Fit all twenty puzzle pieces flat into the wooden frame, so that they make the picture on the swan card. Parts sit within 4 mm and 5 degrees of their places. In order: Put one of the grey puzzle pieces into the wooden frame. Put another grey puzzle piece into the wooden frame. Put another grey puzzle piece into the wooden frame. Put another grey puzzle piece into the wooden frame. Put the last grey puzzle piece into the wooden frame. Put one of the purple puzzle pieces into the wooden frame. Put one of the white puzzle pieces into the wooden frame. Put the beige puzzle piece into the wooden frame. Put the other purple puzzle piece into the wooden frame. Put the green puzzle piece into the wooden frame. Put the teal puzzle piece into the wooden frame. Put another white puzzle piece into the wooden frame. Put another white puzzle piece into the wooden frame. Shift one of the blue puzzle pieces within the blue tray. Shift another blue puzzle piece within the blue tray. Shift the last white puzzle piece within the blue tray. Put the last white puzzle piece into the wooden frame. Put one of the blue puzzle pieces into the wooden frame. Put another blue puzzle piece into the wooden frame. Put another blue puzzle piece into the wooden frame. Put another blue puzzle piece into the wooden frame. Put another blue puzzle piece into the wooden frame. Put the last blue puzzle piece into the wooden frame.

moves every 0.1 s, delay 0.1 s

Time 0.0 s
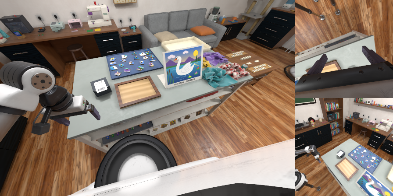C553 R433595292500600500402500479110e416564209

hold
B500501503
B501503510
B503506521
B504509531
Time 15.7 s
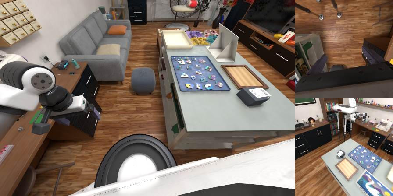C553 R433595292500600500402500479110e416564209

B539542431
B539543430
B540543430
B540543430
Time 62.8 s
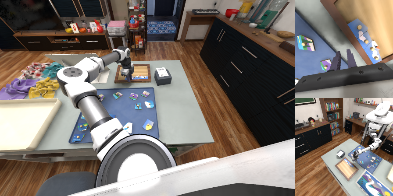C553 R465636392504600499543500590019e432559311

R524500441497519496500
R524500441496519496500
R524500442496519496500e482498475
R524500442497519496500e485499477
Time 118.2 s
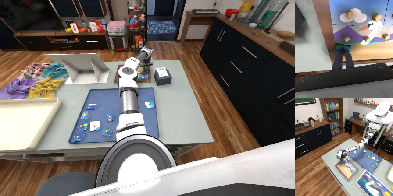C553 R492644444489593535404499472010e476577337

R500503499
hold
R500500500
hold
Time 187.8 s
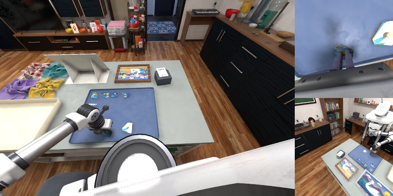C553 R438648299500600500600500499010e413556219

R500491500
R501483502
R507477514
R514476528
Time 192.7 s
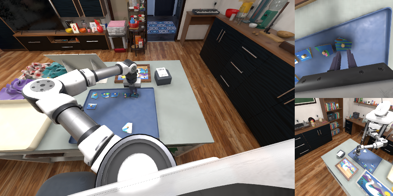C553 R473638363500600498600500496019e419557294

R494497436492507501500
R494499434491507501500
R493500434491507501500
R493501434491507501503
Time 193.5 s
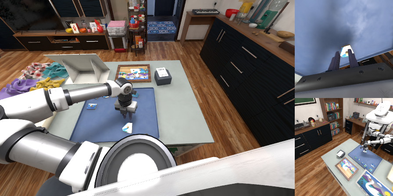C553 R468637311495597478598501479025e411549264

R499506486
R500503495
hold
R500500500
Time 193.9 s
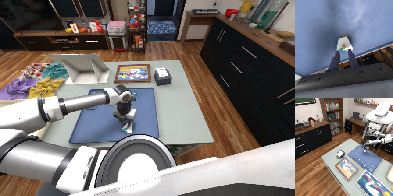C553 R468639305495597477598500479025e410549262

hold
hold
R500505501
R501511501
R501515501
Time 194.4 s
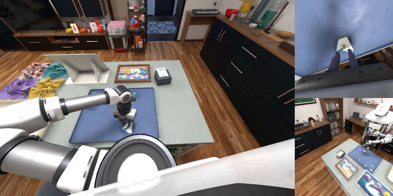C553 R468641306495597477598500479025e410550262

R501516501
R500513500
R500509500500500500475
hold
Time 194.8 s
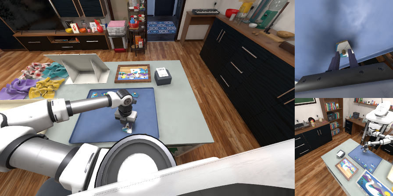C553 R468647306495597477598500479025e409554265

R500501500
hold
hold
hold
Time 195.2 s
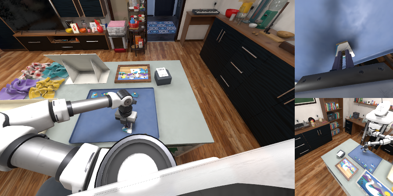C553 R468647306495597477598500479010e409554266

R500499500
R500491500
R501483503
R506478517
R512477532
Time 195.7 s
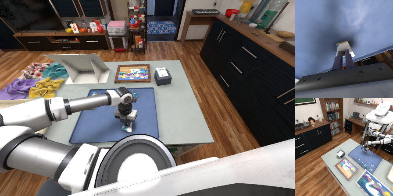C553 R469641309495597477598500479010e410551267

R517485546
R520494555
R521498558
R521500558
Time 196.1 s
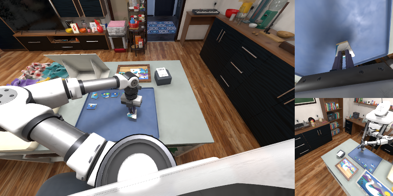C553 R477636331495597476598500479010e417552288

R521501558
R521501558501501500500
R521501558
R521503556
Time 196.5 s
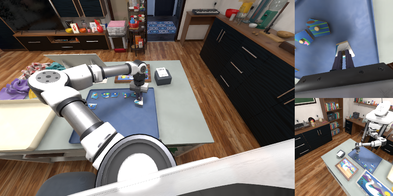C553 R486637357495597476598500478010e430557308

R518510548
R513516538
R507518523
R502516510
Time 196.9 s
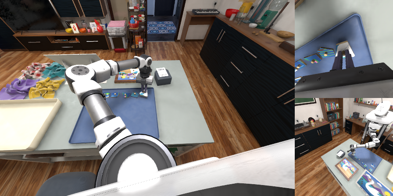C553 R492641373495597476598500478010e440561318

R500510502
R499504500
hold
hold
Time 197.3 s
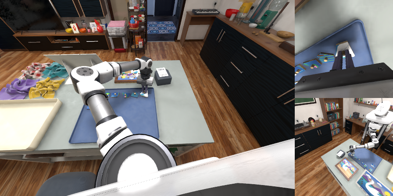C553 R492645374494597477598500478010e441564320

hold
R500501500
R500503500
R500504500
R500504500
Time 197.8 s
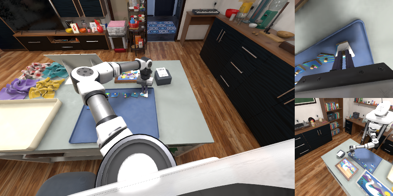C553 R492646374494597477598500478010e441565320

R500504500
R500504500
hold
R500501500
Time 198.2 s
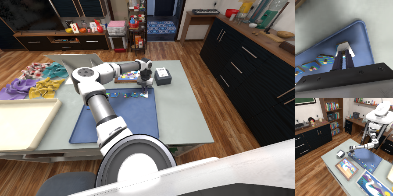C553 R492647374494597477598500478010e441565321

R500500500
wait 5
R500500500500500500515
R500500500500500500509
hold
hold
hold
hold
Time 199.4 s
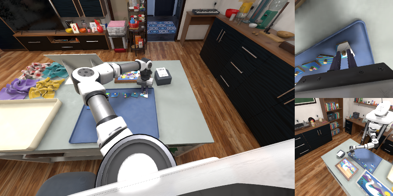C553 R492647374494597477598500478019e441565321

R500496500
R500487500
R499473500
R498458499
R493448496501498500500
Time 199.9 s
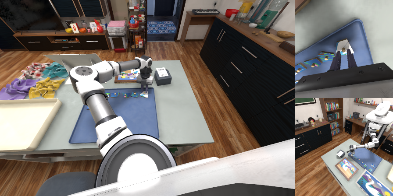C553 R492639374494597477598500478019e441559319

R486443493503493499500
R476446488505488499505
R464454481506485499500
R454466476507484499504e463487449
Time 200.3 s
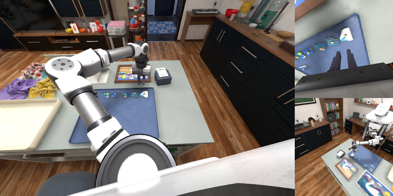C553 R484615370498598483600501490019e431546305

R447480474507484500500e460502444
R444491472507484500500e465503442
R443497471507484501500
R446499472506486501500
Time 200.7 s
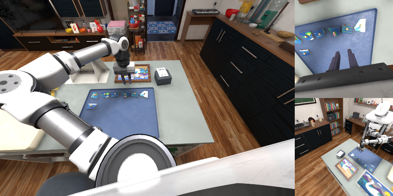C553 R461607358501600494599500515023e416545279

R452500476504491501500
R462501481502495501504
R473501487
R484500492500500500500
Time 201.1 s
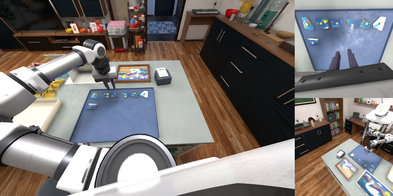C553 R442607348500600500596500527023e411546263

R493500497500500500497
hold
hold
hold
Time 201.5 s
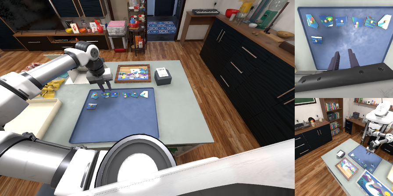C553 R439607346500600500596500527027e411546261

hold
hold
B500499499
B500497496
B500493491
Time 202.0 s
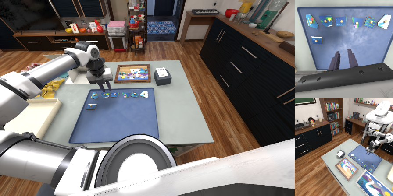C553 R440607346500600500596500527024e411546261

B500488485
B499483480
B499480475
B499477470
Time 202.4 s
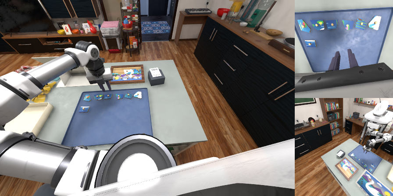C553 R439607346500600500596500527024e411546261

B499473466
B499470462
B499467458
B498464455
